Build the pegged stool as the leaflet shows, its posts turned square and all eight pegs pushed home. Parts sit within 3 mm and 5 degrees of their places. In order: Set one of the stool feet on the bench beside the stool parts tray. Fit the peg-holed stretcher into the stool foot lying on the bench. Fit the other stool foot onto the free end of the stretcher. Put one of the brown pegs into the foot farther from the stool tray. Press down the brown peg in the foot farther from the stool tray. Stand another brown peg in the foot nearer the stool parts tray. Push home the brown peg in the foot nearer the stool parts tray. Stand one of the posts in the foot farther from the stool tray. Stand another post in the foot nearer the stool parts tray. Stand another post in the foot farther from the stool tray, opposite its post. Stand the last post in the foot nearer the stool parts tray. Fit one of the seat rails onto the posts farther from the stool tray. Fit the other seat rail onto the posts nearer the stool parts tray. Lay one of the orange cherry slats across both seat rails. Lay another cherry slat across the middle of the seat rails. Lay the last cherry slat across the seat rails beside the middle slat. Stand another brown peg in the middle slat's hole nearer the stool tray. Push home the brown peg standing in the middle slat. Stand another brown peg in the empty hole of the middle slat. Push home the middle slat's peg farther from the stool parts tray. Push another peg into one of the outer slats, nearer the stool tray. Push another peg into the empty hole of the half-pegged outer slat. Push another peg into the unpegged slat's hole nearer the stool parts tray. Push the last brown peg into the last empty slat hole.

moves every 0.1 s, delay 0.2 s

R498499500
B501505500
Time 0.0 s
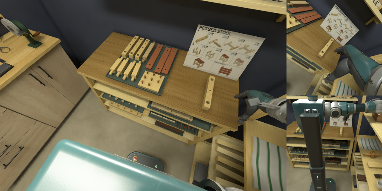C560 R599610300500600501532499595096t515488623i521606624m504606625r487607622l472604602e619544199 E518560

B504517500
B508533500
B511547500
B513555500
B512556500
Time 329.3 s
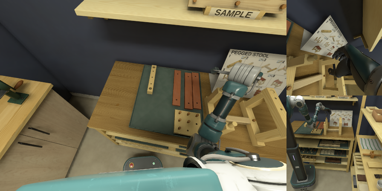C559 R619617334543590489559482578042t515519625i521576625m504576625r487576622l473578610e557630264 E496559

R464509517500480497500
R462510517499480497500
R462511517499480498500
R463512518499480498500
R463513518499479498500
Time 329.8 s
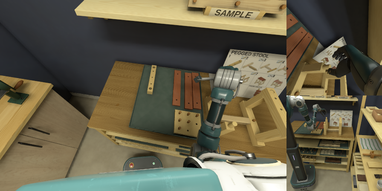C559 R601622344549587503527481594042t515519625i521576625m504576625r487576622l473578610e558633255 E496559

R462514517499479498500
R462515517498480498500
R462516518498480498500
R462515519498480498500
R463515519499480498500
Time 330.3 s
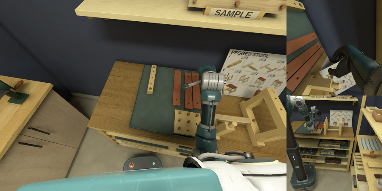C559 R583629354548586518492484598042t515519625i521576625m504576625r487576622l473578610e558633252 E496559

R463515518499480497500
R463515518499479497500
R463515518498479498500
R463515518498480498500
R463515518498480498500
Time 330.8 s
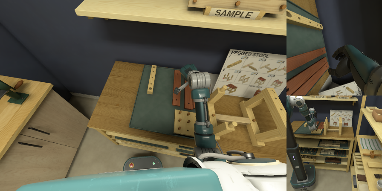C559 R565637365544584532458488590042t515519625i521576625m504576625r487576622l473578610e562632254 E496559

R463515519499480498500e504495517
R463515519499480498500e503494520
R463515519499480498500e502492522
R464514518498479498500e502490524
R464515518498479498500
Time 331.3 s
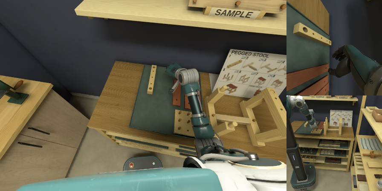C559 R546644376534584543429493570042t515519625i521576625m504576625r487576622l473578610e564629262 E496559

R464515519498480497500
R464515520499480497500
R464515519499480498500
R465516518498481498500
R468517517498482498500
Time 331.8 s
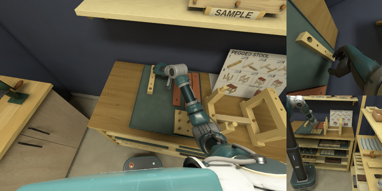C559 R528652386522584550409499541042t515519625i521576625m504576625r487576622l473578610e564624275 E496559

R477519512499487499500
R486520506500493499500
R495513500500497500500
R498504499
hold
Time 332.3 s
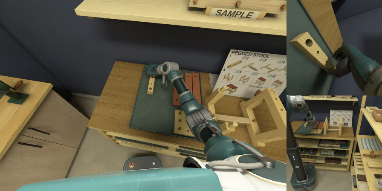C559 R516662393512584552402502520042t515519625i521576625m504576625r487576622l473578610e558619286 E496559

hold
hold
R500505498499499501500
R501511496498499503500
R502515496498499502500
R501514497498500501500
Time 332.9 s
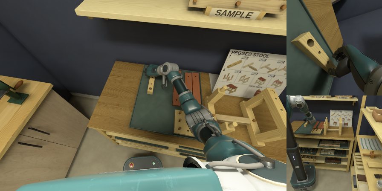C559 R516664393510585552402500518042t515519625i521576625m504576625r487576622l473578610e557619287 E496559

R500511499
R499510499500500500500
R499509499
R499508498
R500504499
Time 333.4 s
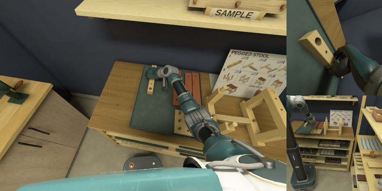C559 R516670392508586550402499518042t515519625i521576625m504576625r487576622l473578610e556619287 E496559

hold
R499500499
Rt500503500i500498500m500497500r500497500l500499500
Rt500505500i500496500m500495500r500495500l500496500
Rt500505500i500496500r500495500
Rt500505500i500496500m500501500r500494500l500496500
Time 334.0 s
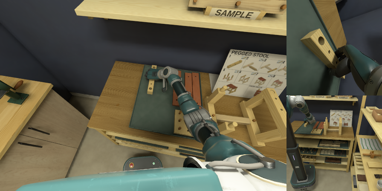C559 R517672392508586550402499518042t515519625i521575625m504575625r487576622l473578610e555619287 E496559

Rt500500499i500496500r500499500l500496500
Rt501508498m500497499r500498499l500495500
Rt502524493i500490497m500492498r501496499
Rt504539486i500482495m501488497r501494499
Rt504541483i499479494m501489497r501494499
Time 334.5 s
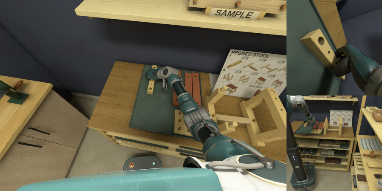C559 R516672392508586550402499518036t515521624i521571626m504573625r487571622l473571610e555619287 E496559

Ri499478493m501488496r500493498l500499500
hold
Rm500487496
hold
hold
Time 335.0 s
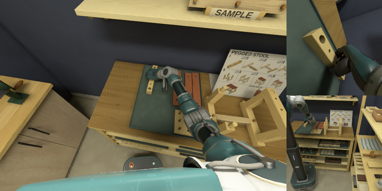C559 R516672392508586550402499518032t516525624i521572625m504572625r487571622l473569610e555619287 E496559

R499489498
R499478498
R499468499
R502465496t501539483i500477493
R510464489
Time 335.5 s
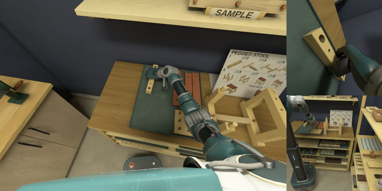C559 R516668392508586550402499518032t517525624i521572625m504571625r487570621l473569610e557619287 E496559

R520467479500499500500e523503485
R529472470500499499500
R534476465500499499500t500539483r501494499
R537479463500499498500
R538480464
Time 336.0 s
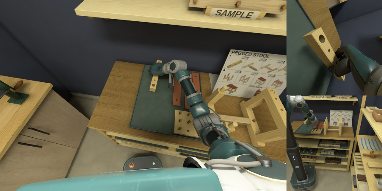C559 R524653385508586550402499517032t517525624i521572625m504571625r487570621l473569610e566619281 E496559

R539480464
R540480465
R541481465e533490468
R541481466t499539484e531489468
R541482465499499500500e529487467
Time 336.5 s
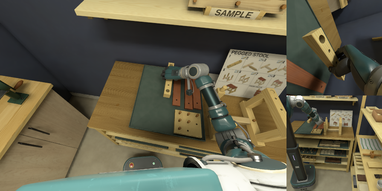C559 R543643367510586551401501516032t517525624i521572625m504571625r487570622l473569610e585618265 E496559

R541482466
R541482466
R542482466500501501500
R542482467
R542482467
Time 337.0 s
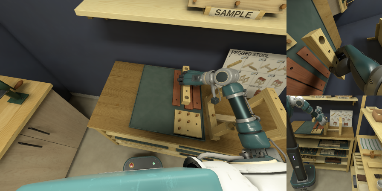C559 R563634350509586550401501515032t515525624i521571625m504571625r487571622l473569610e599611248 E496559

R542482467499500500500e508490469
R542483467
R542483467499501501500
R542483467
R541484467
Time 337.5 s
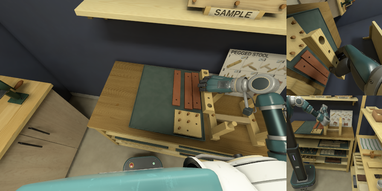C559 R584625334508586550401500516032t515524624i521571625m504571625r487571622l473569610e605605232 E496559

R539486470
R530492476499500501500
R521498484
R510502492
R503501497
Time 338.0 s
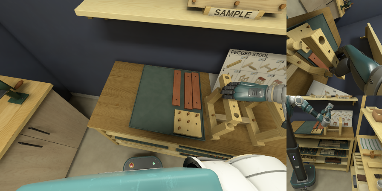C559 R603619319507586550401499516032t515524624i521571625m504571625r487571622l473569610e604602222 E496559

R499500499
hold
hold
R500500497500499499500
R501501496501497498500
R501504496
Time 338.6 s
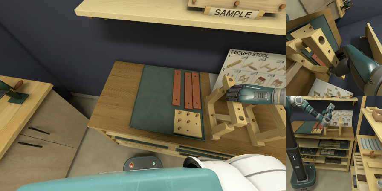C559 R606619317507587549401498516032t515524624i521571625m504571625r487571622l473569610e604602220 E496559

R501507497501498499500
R500506498
hold
hold
hold
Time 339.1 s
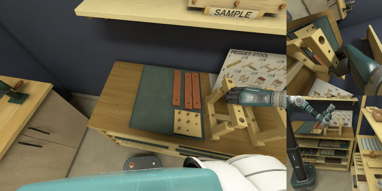C559 R607622316507586551401500513032t515524624i521571625m504571625r487571622l473569610e603603219 E496559

hold
R499500499
R499502499
R498504500
R498505500
R499505500
R499505499
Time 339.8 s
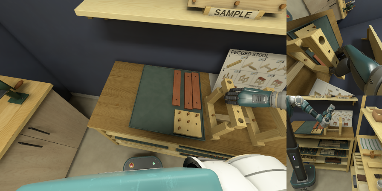C559 R607623316507586551401500513032t515524624i521571625m504571625r487571622l473569610e603603219 E496559

R499504499
R499505499
R499505499
R499505499t502539484r501492498
R499504499
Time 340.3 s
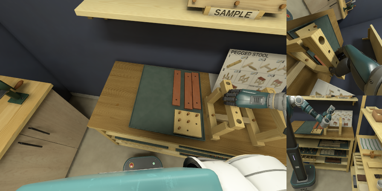C559 R607626316507586551401500513032t515524624i521571625m504571625r487571622l473569610e602604219 E496559

R499505500
R498505500
R499505499
R499504499
R499505499
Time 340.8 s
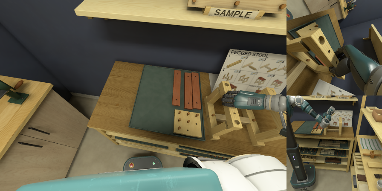C559 R607629316507586551401500513032t515524624i521571625m504571625r488571622l473569610e602605219 E496559

R499505500
R499505499
R499504499
R498505499
R499504500
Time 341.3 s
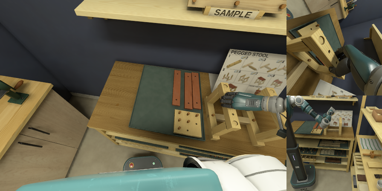C559 R607632316507586551401500513032t515524624i521571625m504571625r488571622l473569610e601606218 E496559

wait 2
R499500500500500500500
hold
R499500500
hold
R499499500
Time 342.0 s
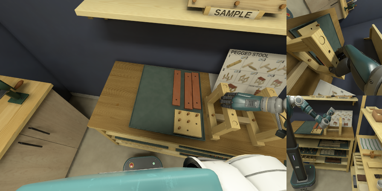C559 R607632316506586551401500513032t515524624i521571625m504571625r488571622l473569610e600606219 E496559

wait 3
Rt502537485i499479493r500493498
Rt500519495i499490497m500494498r500497499
Rt500499500i500500501m500500501r501500500
Ri500501500m500501500r500501500l500501500
Rt500499500i501502500m500502500r500502500l500502500
Rt500499499i500502499m500502499r500503500l500503500
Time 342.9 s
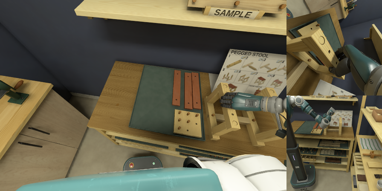C559 R607632316506586551401500513034t515523625i521572625m504571625r488571622l473569610e601606219 E496559

Rt500498500i500503500m500503500r500503500l500504500
Rt500493500i500505500m500505500r500504500l500508500
R498500499t500495500i500504500m500504500
R498495499t500498500i500501500m500501500r500501500
R499488498t500499500r500501500l500503500
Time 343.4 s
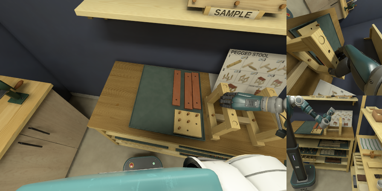C559 R607632316506586551401500513044t515518624i521577625m504577625r488576622l472576610e601606219 E496559

R496478501499500500500t500495500i500504500m500504500r500506500l500507500
R489471506498501500500
R478469514496501499500
R467473523493502499500t500499500
R460485531491502500500
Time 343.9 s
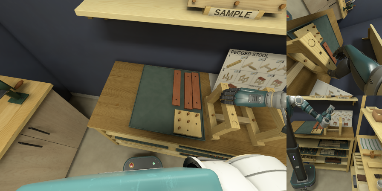C559 R605623318507587549401500514054t515512624i522581625m504581625r488582622l472584610e603604220 E496559

R460499537491502501500
R464512539492502501500
R468521539493502502500
R472527538494501502500
R474531538495501502500
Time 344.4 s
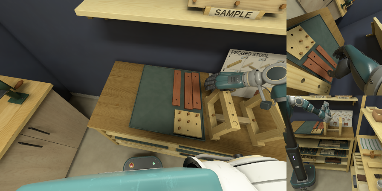C559 R587621334508593536401503517055t515512624i522582625m504582625r488583622l472585610e611596236 E496559

R476534538496501502500
R476536537497501502500
R477536536497500502500
R477536536496500502500
R478536536496501501500
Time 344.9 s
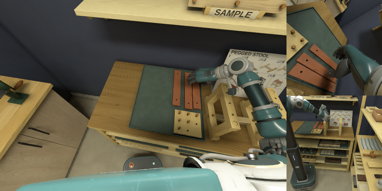C559 R575637353506596527402501518055t515512624i522582625m504582625r488583622l472585610e606599257 E496559

R478536536496501501500
R480535533497501501500
R482534529497500501500
R487531521
R492525512499500500500
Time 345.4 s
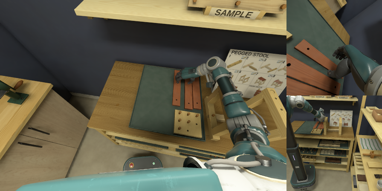C559 R565655370503598519402499519055t515512624i522582625m504582625r488583622l472585610e591606277 E496559

R497516503500501500500
R498507499
R499501498
hold
hold
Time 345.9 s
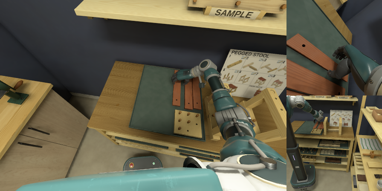C559 R562665375502598518402499519055t515512624i522582625m504582625r488583622l472585610e582608284 E496559

R498507500
R497515500501500500500
R496519500
R497517499501500499500
R499514499
R499511498
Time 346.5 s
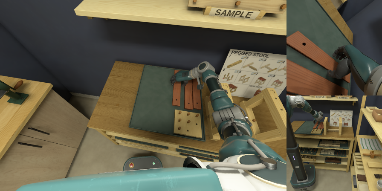C559 R562670376502598518402498519055t515512624i522582625m504582625r488583622l472585610e580609285 E496559

R499505499
hold
hold
Rt500503500i499497500m500497500r500497500l500499500
Rt500506500i499495500m500495500r500495500l500496500
hold
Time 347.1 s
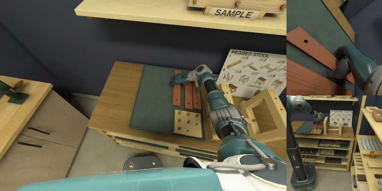C559 R561674376503598519402499520055t515512624i522582625m504582625r488583622l472585610e578609286 E496559

Rt500499500i500495500m501500500r500495500l500497500
Rt500506500i500498500m500499500r500495500l500494500
Rt501519497i500492499m500495499
Rt502531493i500487498m500492498r500496499
Rt502532492i500485498m500492498r500495499
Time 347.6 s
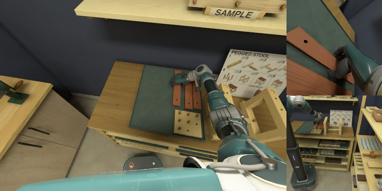C559 R561674376503598519402499520050t515513624i521578625m504579625r488577622l473579610e578609286 E496559

Rt502532491i500483497m500490498l500498500
Ri500482497m500489498
hold
hold
hold
R499489498
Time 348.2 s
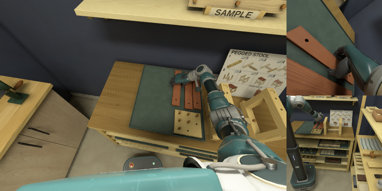C559 R562674376503598519402499520046t516517624i521578625m504578626r487576622l473574610e578609286 E496559

R499478499
R499466499
R500462497500502500500
R508459492500507500500t500531492r501496499
R516459486500512501500
R524461481500517501500
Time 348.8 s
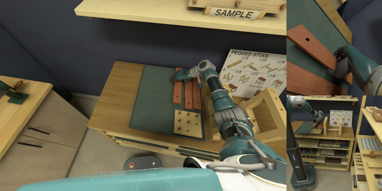C559 R562664376503598519402499520046t516517624i521578626m504578626r487575622l473574610e583608283 E496559

R526463479500519501500
R527464478499520501500
R527465478499520501500
R528465478499520500500
R528466478500520500500
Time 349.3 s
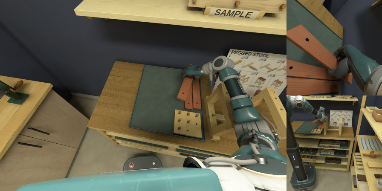C559 R573645367507598517411499546046t516517624i521578626m504578626r488574621l473574610e596605269 E496559

R528467478500520500500
R529470478499520501500
R530472477499520500500
R531475477499520500500t500532491r500498500
R531478476500520500500
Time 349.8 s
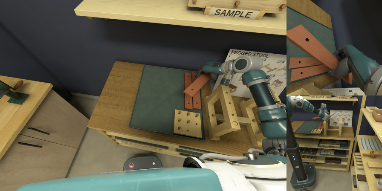C559 R588629356512599513433498574046t516517624i521578626m504578626r488574621l473574610e608597254 E496559

R532480476500520500500
R534484475499520500500t500531491m501488496
R535487474499520500500
R536493474499520500500
R538496473499520499500
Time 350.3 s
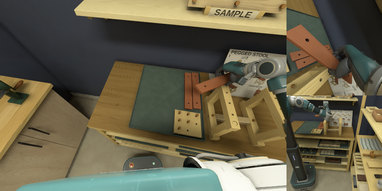C559 R605619345515599507463499593046t515517624i521578626m504578626r488575622l473574610e613593241 E496559

R539499473499520499500
R539500472499519500500
R538502474499519500500
R535503478499518499500
R526507488499513499500
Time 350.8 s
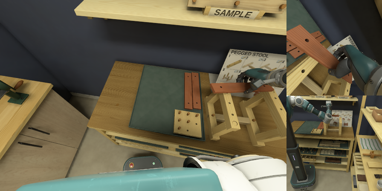C559 R624617331516599501496500600046t515517624i521578626m504578626r488575622l473574610e610597230 E496559

R517508499500508499500
R508506503
R502502502t502531491i499482496
R498499500500500500500
hold
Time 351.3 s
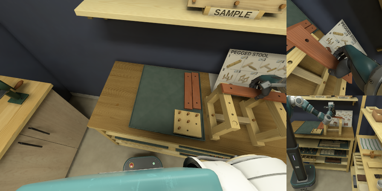C559 R637620326516599497517500599046t515517624i521578626m504578626r488575622l473574610e608599228 E496559

hold
R499499499
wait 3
R500497499500500498500
R501496499500499496500
R502495500500499494500
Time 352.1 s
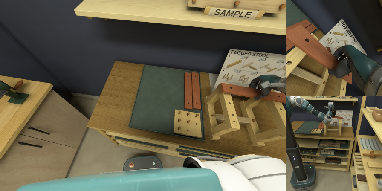C559 R637621327516599497517500599046t515517624i521578625m504578626r488575621l473574610e608599228 E496559

R502497500500499493500
R501501500
R500507499500500498500
R499509499
R499509499
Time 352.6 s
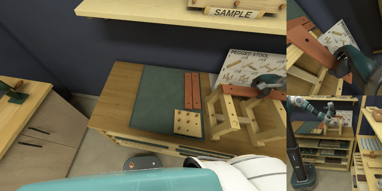C559 R639620327524597497516499599046t515517624i521578625m504578626r488575621l473574610e609598228 E496559

R499505499
hold
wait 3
R498500499
R498502499
R498504499
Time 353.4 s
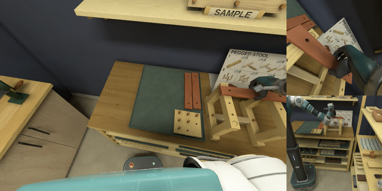C559 R639624327524597497516499599046t515517624i521578625m504578626r488575621l473574610e608599227 E496559

R499503499
hold
hold
Rt503532491
hold
hold
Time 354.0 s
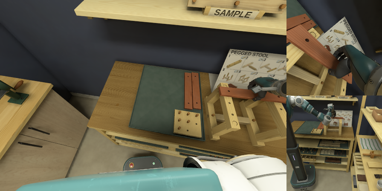C559 R639625327524597497516499599046t515517624i521578625m504578626r488575621l473574610e607600227 E496559

R498500499t501516498i500491499m500494499r500499500
Rt499500500i500499500m500500501r500501500
Rt499499500i500501500m500501500l500501500
R499500499t500499500i500502500m500502500r500502500l500502500
Rt500499500i500502500m500502499r500503500l500503500
Rt500498500i500503500m500503500r500504500l500504500
